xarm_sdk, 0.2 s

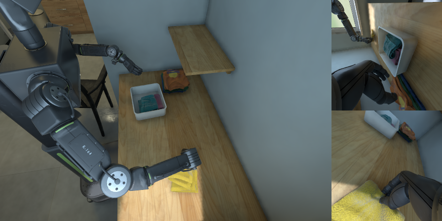R 495 -366 50, -9 -20 -98, 41 88 -22, 3, tips 12 27 105, 18 42 106, 3 42 107, -11 38 102, -24 40 92. L 424 291 157, 76 13 -63, -6 99 13, 40, tips 13 -13 105, 18 -66 105, 3 -66 105, -11 -66 102, -23 -67 92. Base. Camera 297 -626 864, 21 58 -78, 95 -32 2
right.set_servo_cartesian([495.0, -366.4, 50.3, -167.2, 0.0, 155.0])
right.set_gripper_position(28)
right.move_thumb(12.1, 27.0, 104.7)
right.move_index(18.0, 42.3, 105.5)
right.move_middle(3.1, 42.2, 107.0)
right.move_ring(-10.5, 38.3, 102.4)
right.move_little(-23.7, 39.7, 91.6)
left.set_servo_cartesian([423.9, 291.2, 156.8, 168.4, 49.9, 174.6])
left.set_gripper_position(427)
left.move_thumb(12.6, -12.6, 104.6)
left.move_index(17.8, -65.6, 105.4)
left.move_middle(3.4, -65.7, 104.9)
left.move_ring(-10.9, -66.5, 102.1)
left.move_little(-23.4, -67.3, 91.6)
base.move(0.0, 0.0, 0.0)

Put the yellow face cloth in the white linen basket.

right.set_servo_cartesian([493.1, -352.7, 78.6, -168.2, 0.4, 156.0])
right.set_gripper_position(0)
right.move_thumb(17.2, 63.6, 85.2)
right.move_index(16.0, 22.4, 95.2)
right.move_middle(4.6, 28.7, 98.6)
right.move_ring(-10.5, 38.1, 102.4)
right.move_little(-23.5, 39.6, 91.5)
left.set_servo_cartesian([423.9, 291.4, 156.7, 168.4, 49.8, 174.7])
left.move_thumb(12.6, -12.3, 104.4)
left.move_middle(4.0, -65.9, 104.8)
left.move_little(-23.7, -67.2, 91.8)
